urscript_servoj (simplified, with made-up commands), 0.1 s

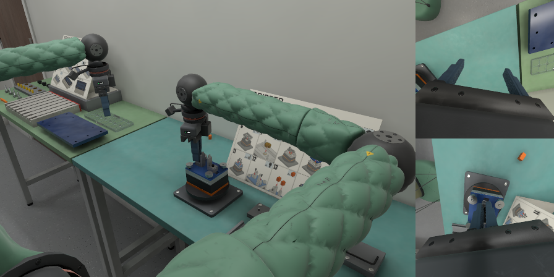R joints 86 22 -85 100 -94 94 -22, 741 72 981, 0 0 -100, 99 17 0, 7. L joints 103 63 -98 98 96 -92 -10, 784 460 1064, 0 0 -100, 71 71 0, 88. Torso joints 643. Camera 6 -389 1487, 77 44 -46, 47 -88 -5
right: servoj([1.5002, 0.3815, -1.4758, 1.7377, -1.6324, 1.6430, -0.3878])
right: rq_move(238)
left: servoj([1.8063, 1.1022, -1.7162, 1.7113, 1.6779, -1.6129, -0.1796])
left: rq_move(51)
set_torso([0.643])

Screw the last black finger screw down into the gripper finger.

right: servoj([1.5047, 0.3786, -1.4807, 1.7296, -1.6313, 1.6435, 0.0708])
right: rq_move(255)
left: servoj([1.8071, 1.1021, -1.7158, 1.7111, 1.6784, -1.6139, -0.1798])
